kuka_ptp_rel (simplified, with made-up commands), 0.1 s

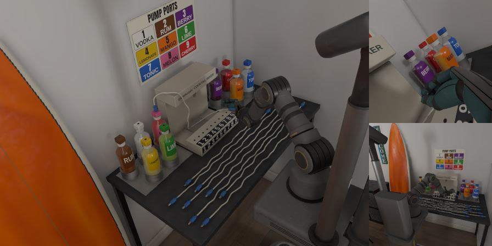R joints 27 54 -3 98 -5 -52 91, 617 -265 138, 96 21 -18, 20 -98 -6, 0, tips 13 34 104, 20 44 105, 5 45 105. Torso joints 578. Base. Camera -172 797 1072, 56 -55 -62, -75 -65 -11

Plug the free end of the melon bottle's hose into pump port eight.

PTP_REL {A1 -1.77, A2 -2.17, A3 -2.01, A4 0.37, A5 1.17, A6 4.78, A7 -4.26}
GRIP(23.7)
SET_thumb({thumb_x 0.0, thumb_y -1.7, thumb_z -0.5})
SET_index({index_x -0.3, index_y 2.0, index_z -0.4})
SET_middle({middle_x -0.1, middle_y 1.7, middle_z -0.4})
